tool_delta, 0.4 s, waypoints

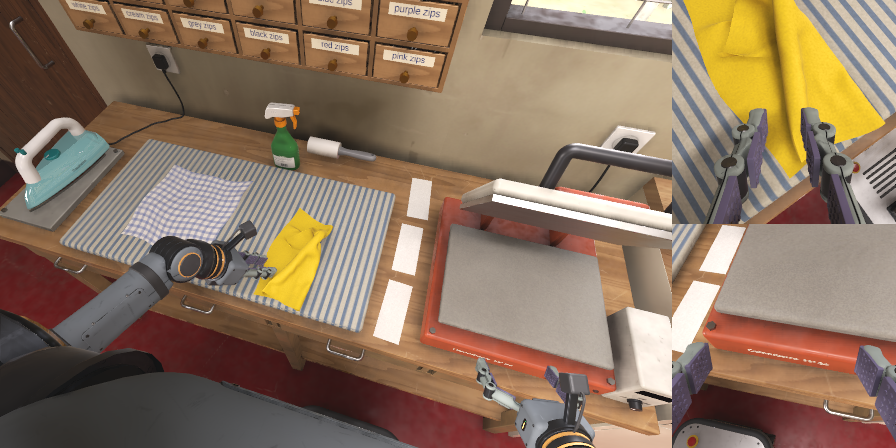R 306 619 123, 5 61 79, 99 4 -10, 106. L -162 682 348, 44 82 36, 63 0 -77, 27. Camera 1589, 0 83 56, 100 0 0

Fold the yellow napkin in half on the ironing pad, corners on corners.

R500501501 L568420537498500501503
